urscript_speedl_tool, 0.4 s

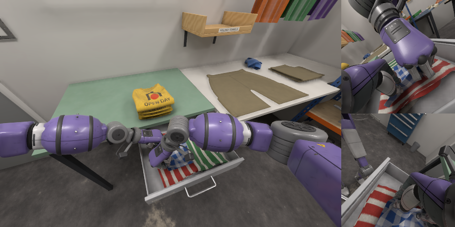R -25 502 188, 22 97 7, -93 23 -29, 0, tips 12 35 125, 21 49 125, 6 50 125, -13 49 123. L -53 503 273, 21 97 6, -93 22 -29, 0, tips 14 -38 125, 21 -51 126, 2 -49 126, -13 -47 122. Base. Head 0 45. Camera 1248, 0 71 71, 100 0 0

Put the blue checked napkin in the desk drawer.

speedl(in_tool([0.000, 0.003, -0.004, 0.00, 0.00, 0.00]), a=5) # right
rq_move(255) # right
set_thumb([-0.001, -0.012, 0.009]) # right
set_index([0.000, 0.010, 0.005]) # right
set_middle([0.000, 0.004, 0.002]) # right
set_ring([-0.001, 0.006, 0.000]) # right
speedl(in_tool([0.000, 0.002, -0.003, 0.00, 0.00, 0.00]), a=5) # left
rq_move(255) # left
set_thumb([-0.001, 0.010, 0.008]) # left
set_index([0.001, -0.008, 0.005]) # left
set_middle([0.001, -0.005, 0.004]) # left
set_ring([0.000, -0.004, 0.001]) # left
set_base([0.000, 0.000, 0.000])
set_head([0.00, 0.00])
